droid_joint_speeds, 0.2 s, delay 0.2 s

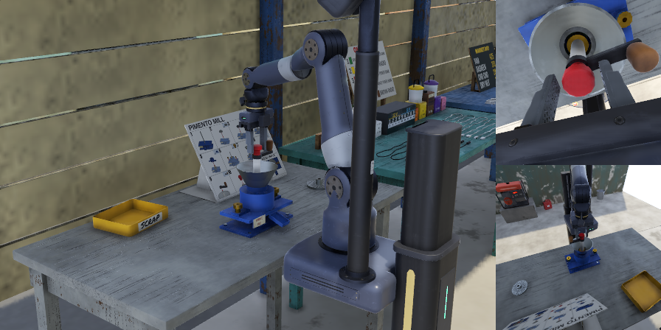R joints 15 23 82 -1 74 -10, 477 -115 257, 0 -1 -100, -8 -100 1, 47. Torso joints 520. Base. Camera -799 1441 817, 62 -73 -29, -77 -64 -1

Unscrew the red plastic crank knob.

[0.00, 0.00, -0.01, 0.00, 0.01, 0.00, 1.00, 0.000, 0.000, 0.000, 0.00]
